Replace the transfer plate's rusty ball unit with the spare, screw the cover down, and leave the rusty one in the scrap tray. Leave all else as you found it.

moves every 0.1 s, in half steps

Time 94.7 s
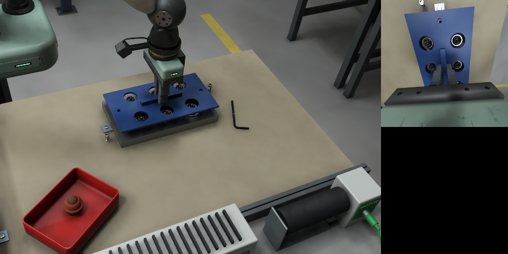C545 R496675443500600500457500590012e417573455

R499514498e501508489
R500514500
R500514500
R498512501
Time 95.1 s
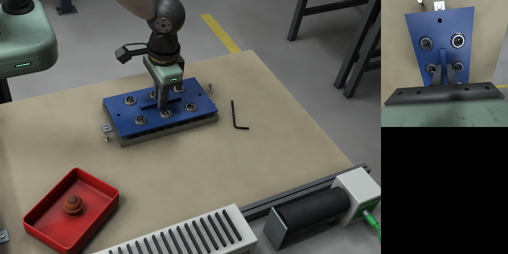C545 R496678443500600500457500590012e418575453

hold
hold
R500502500500502500510
R500502500500502500503
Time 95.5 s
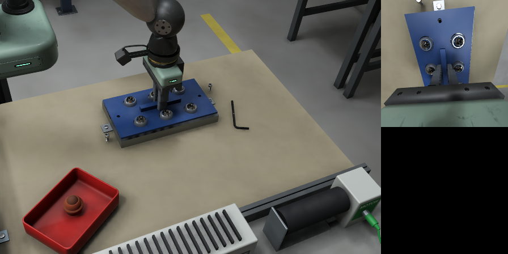C545 R495679443500600500457500590021e418575453

R500498500500500500500
R500482500
R497464497
R479464483
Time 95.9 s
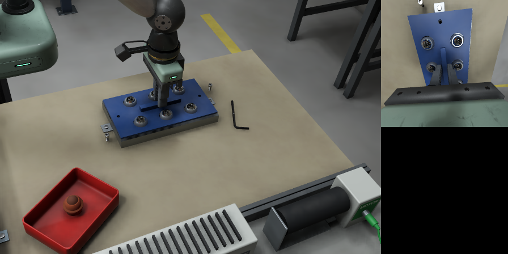C545 R495675443500600500457500590015e416574454

R458474467500496500500
R445486457500474500500
R441494452500446500500
R440500451500422500500
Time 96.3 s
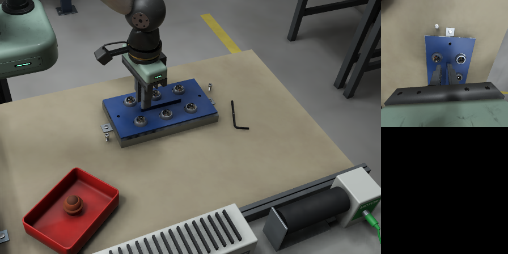C545 R485672434500600500440500580015e407569451

R439500449500406500500
R437500450500398500500
R441504452500396500500
R457524465498396501500
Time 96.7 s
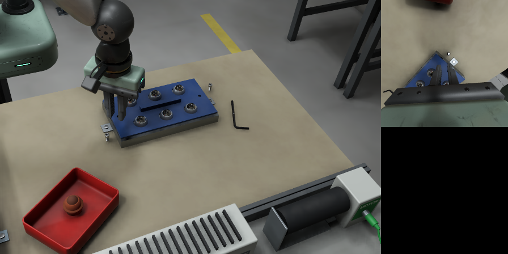C545 R471672423501600500402501518015e394569442

R473544478498398501500
R490544490500414500500
R497536497500434500500
R500528500500462500500
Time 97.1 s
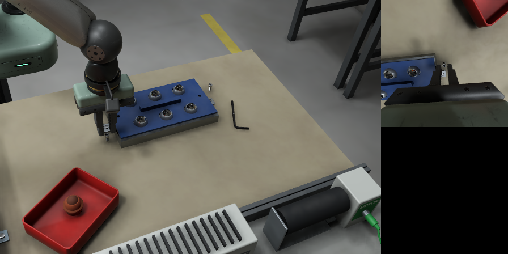C545 R468681420500600500411500454015e391576434

R500522500
R500512500
hold
hold
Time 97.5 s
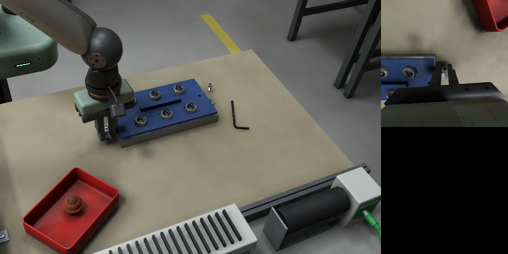C545 R468684420500600500414500450015e392577432

hold
R500500500500500500485
hold
hold
hold
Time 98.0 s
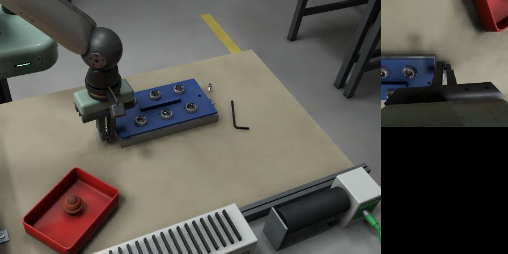C545 R468684420500600500414500450009e392577432

R500494500
R500480500e493496501
R501464502500498500500
R502450506500494500500
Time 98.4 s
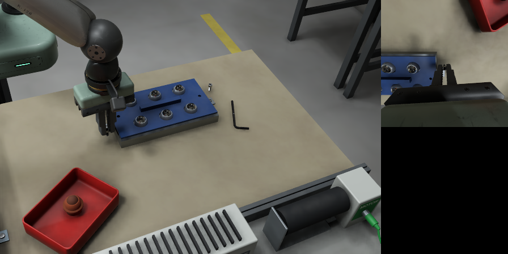C545 R468678420500600500414500449009e390576433

R509454524500490500500
R522476549500488500500
R526498558498486501500
R519512546498488501500
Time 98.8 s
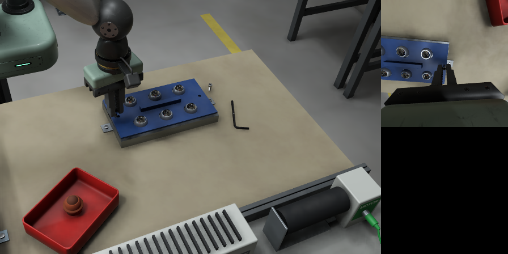C545 R472674430500600499420500441009e392573437

R510514525501492502500
hold
hold
hold
R500502500
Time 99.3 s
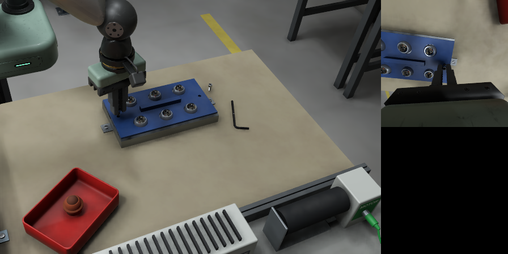C545 R473675432499600500421500439009e394574437

R498504501
R498506501
R500506500
R500506500
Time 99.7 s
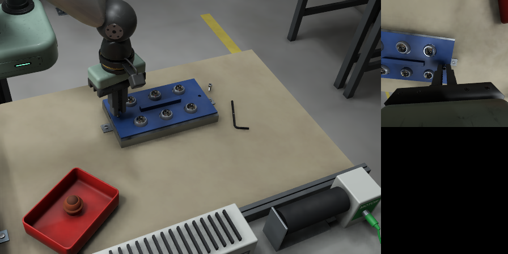C545 R473677432499600500421500439009e394574436

R500508500
R500510500
R502510499
hold
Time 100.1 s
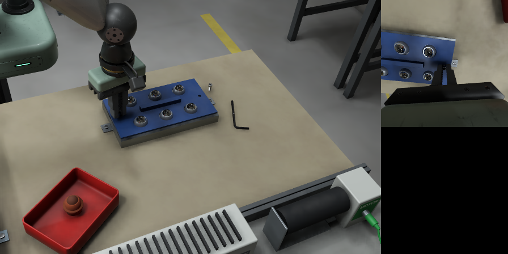C545 R473678433500600500421500439009e394575436

hold
hold
R499500498499524498500
R499500498499550498500
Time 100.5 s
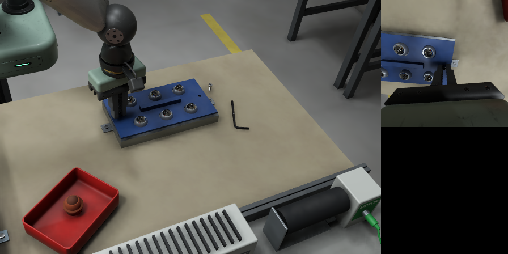C545 R473679433500600500417500444009e395574436

R499500498500574500500
R499500498500594500500
R499500498498602501500
R499500498498604501500
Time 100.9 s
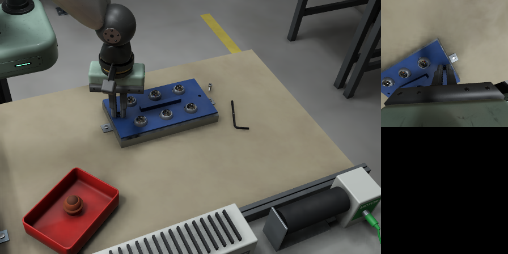C545 R473679433500600500400500506009e398570443

R499500498500604500500
R497500500500604500500
R497500500501604502500
R497500500501604502500
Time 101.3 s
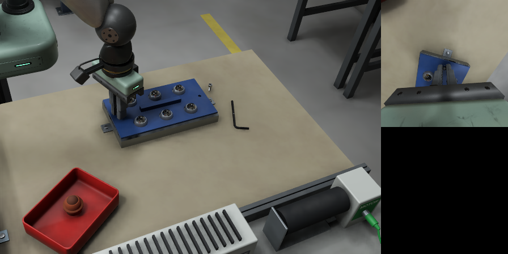C545 R473679433501600500434500575009e401567450

R497500500498604501500
R497500500498604501500
R497500500501602502500
R497500500501604502500
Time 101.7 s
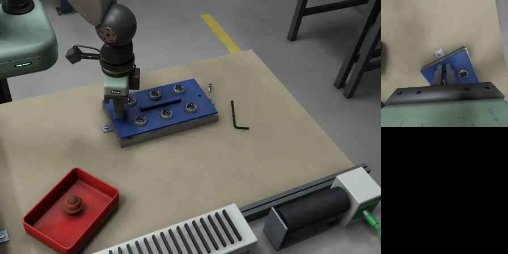C545 R473679432500600500505500600009e405565457

R497500500500604500500
R496500501500604500500
R496500501501604502500e512496518
R497502503501604502500
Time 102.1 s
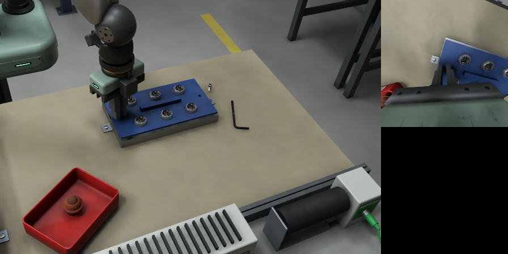C545 R473679432500600500574500567009e408564462

R497502503500604500500
R497502503500602500500
R497502503501604502500
R498502501501604502500
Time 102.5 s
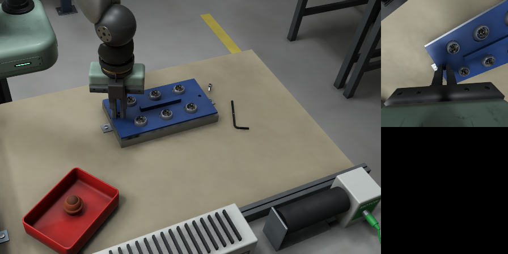C545 R473679432500600499600500495009e412563467

R498502501500604500500
R498502501500602500500
R498502501500602500500
R498502501500604500500
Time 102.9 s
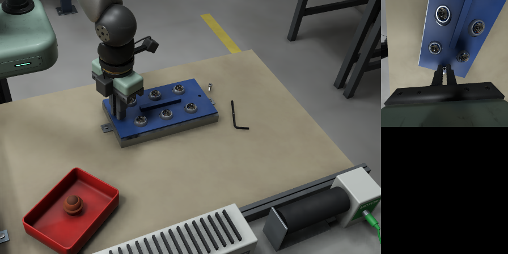C545 R473679432500600500567500426009e415563473

R498502501500602500500
R498502501500602500500
R500502500500602500500
R500502500500596500500
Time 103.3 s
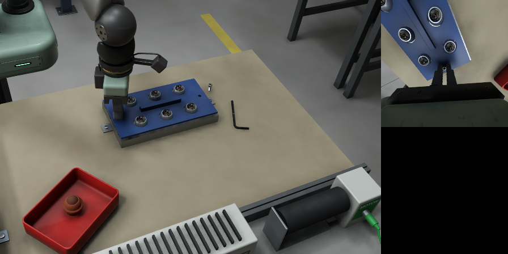C545 R473679432500600500495500400009e419564478

R500502500500560500500
hold
R500502500500502500500
hold
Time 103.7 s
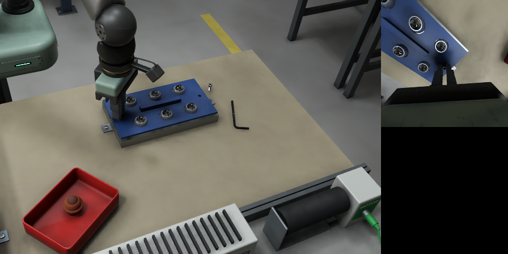C545 R473679432500600500469500405009e420564480

R500502500500494500510
R500502500500476500507
R500502500500452500500
R500498500500422500500
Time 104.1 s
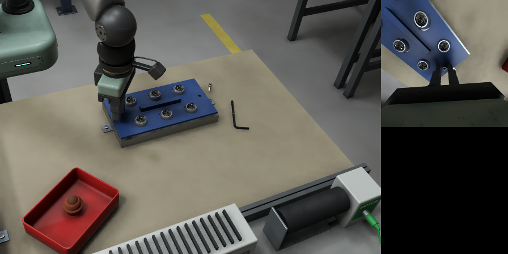C545 R473679432500600500486500401016e419564479

R500498500500400500500
R500500500500392500500
R500500500500390500500
R500500500500390500500
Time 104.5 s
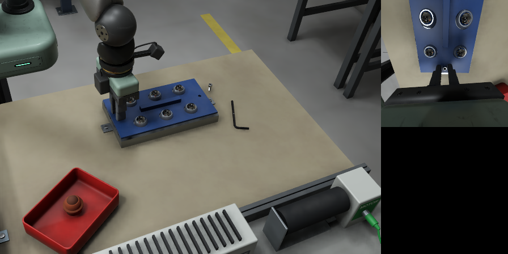C545 R473679433500600499561500421016e415563474

R500500500501390502500
R500500500501390502500
R500500500500390500500e479502468
R500500500500390500500
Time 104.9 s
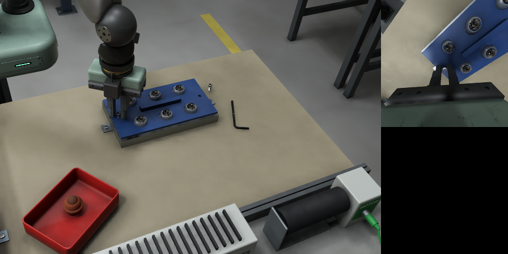C545 R473679433500600500600500492016e412563467

R500498500500390500500
R500500500500390500500
R500500500501390502500
R500500500501390502500
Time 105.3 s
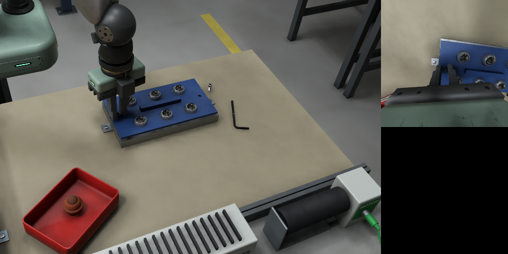C545 R473679432500600500572500569016e408564462

R500500500500390500500
R500500500500390500500
R500500500500390500500
R500500500500390500500
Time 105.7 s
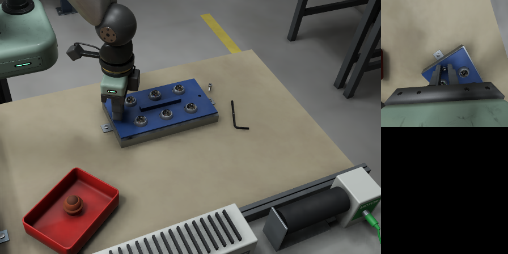C545 R473679432500600500497500600016e404565456

R500500500501390502500
R500500500501390502500
R500500500500390500500
R500500500500390500500
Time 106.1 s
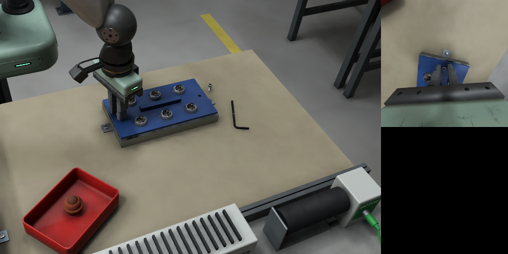C545 R473679433500600500423500564016e401568449

R500500500500390500500
R500500500500390500500e477520459
R500500500500390500500
R499502498500392500500
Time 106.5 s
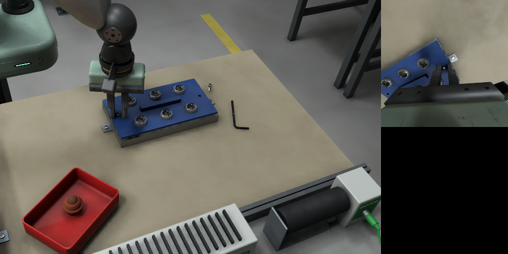C545 R473679432500600500401500486016e397572440

R500500500500398500500
R500500500500436500500
hold
hold
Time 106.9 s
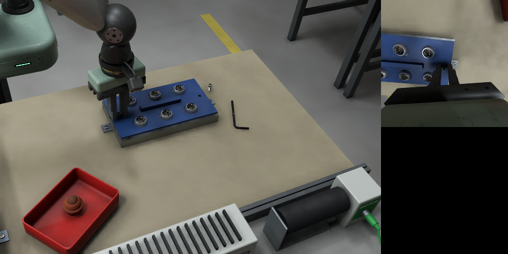C545 R473679432500600499419500441016e394575436

hold
R500500500500524500484
R500500500500550500500
R499500498500578500500
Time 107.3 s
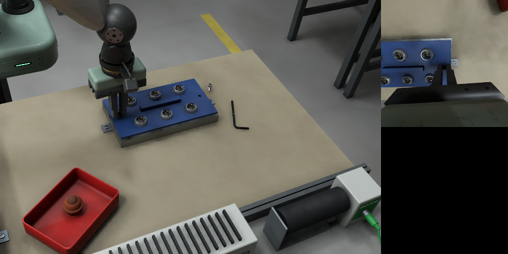C545 R473679433500600499410500457009e395573438

R499500498500600500500
R499500498500608500500
R499500498500610500500
R499500498500610500500
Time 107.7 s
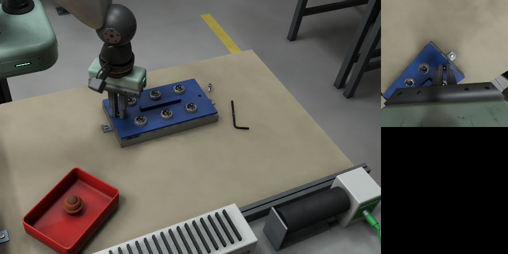C545 R473679433500600500406500533009e399569445

R497500500500610500500
R497500500500610500500
R497500500501610502500
R497500500501610502500
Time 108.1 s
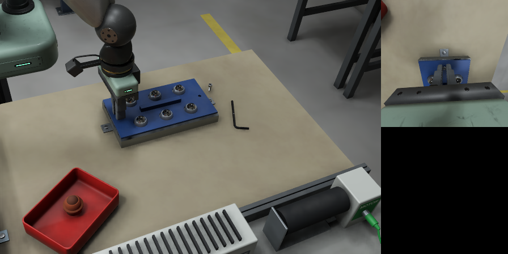C545 R473679432501600500462500592009e403566453

R497500500500610503500
R497500500500610503500
R497500500500610500500
R497500500500610500500
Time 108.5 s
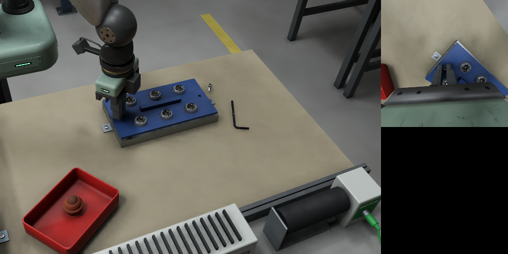C545 R473679432500600500543500590009e407564459

R496500501500610500500
R497500503500612500500
R497500503501610502500
R498500501501610502500
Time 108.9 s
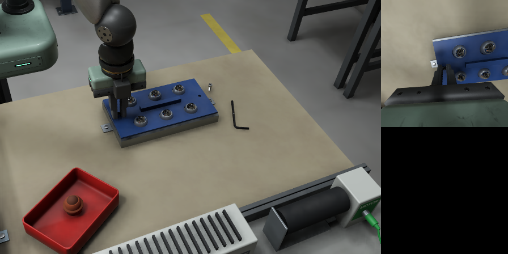C545 R473679432500600499596500528009e410563465

R498500501501610502500
R498500501500610500500e511500520
R498500501500610500500
R498500501500610500500
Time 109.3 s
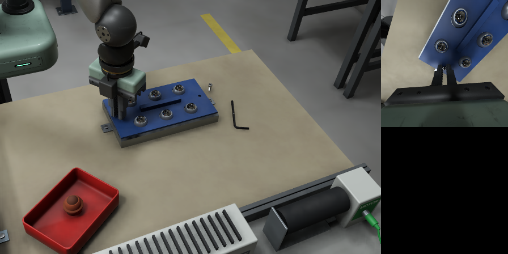C545 R473679432500600500585500448009e413563470

R498500501500610500500
R498500501500610500500
R498500501500610500500
R500500500500610500500
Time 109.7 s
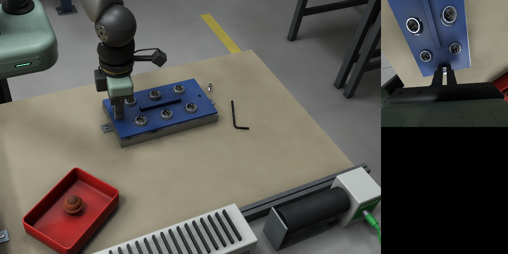C545 R473679432500600500518500402009e417564476

R500500500500602500500
R500500500500562500500
R500500500500522500500
hold
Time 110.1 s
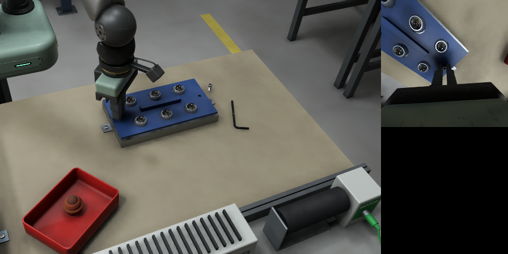C545 R473679432500600500469500405009e419564480

hold
R500500500500476500510
R500500500500450500507
R500500500500422500500
